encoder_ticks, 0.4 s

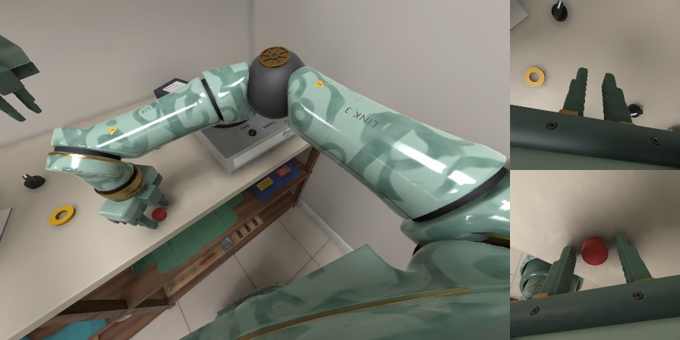R joints 107 -12 -103 80 -110 93 2, 417 130 17, -1 -1 -100, 87 -50 -1, 50. L joints 138 32 -123 81 -113 99 56, 630 288 210, 28 29 -91, 71 -70 0, 20. Torso joints 246. Base. Camera 175 -28 411, 55 -23 -80, -38 -93 0
3265,1917,881,2963,800,3106,2075,50,3616,2411,646,2964,766,3172,2686,20,246,0,0,2048

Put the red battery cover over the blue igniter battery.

3265,1918,881,2964,800,3106,2074,17,3616,2411,646,2964,766,3172,2686,20,246,0,0,2048
